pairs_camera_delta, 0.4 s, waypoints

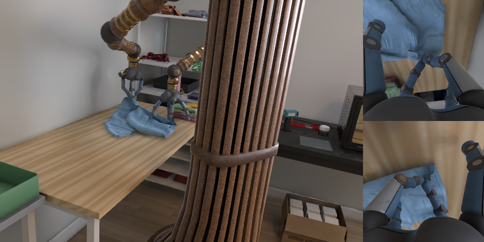R -72 -19 1913, -10 95 31, 17 32 -93, 0, tips 0 -12 177, 115 0 177, 1 6 174, -116 0 177. L -313 -160 1982, -11 94 33, -98 -3 -21, 0, tips 0 11 177, 116 0 177, 0 -7 174, -128 0 172. Base. Camera 1427, 9 -94 -32

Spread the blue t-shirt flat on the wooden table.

R: position x=-2 y=+3 z=-12 rotation rx=+0.2 ry=+0.6 rz=-0.3 thumb thumb_x=+0 thumb_y=+20 thumb_z=-13 index index_x=+1 index_y=+0 index_z=+0 middle middle_x=+0 middle_y=-24 middle_z=-17 ring ring_x=+0 ring_y=+0 ring_z=+0 | L: position x=-12 y=+18 z=-44 rotation rx=-0.6 ry=+1.7 rz=+0.3 thumb thumb_x=+0 thumb_y=-19 thumb_z=-13 index index_x=+0 index_y=+0 index_z=+0 middle middle_x=+0 middle_y=+23 middle_z=-17 ring ring_x=-1 ring_y=+0 ring_z=-1 | base forward=+0 left=+0 turn_left=+0.0
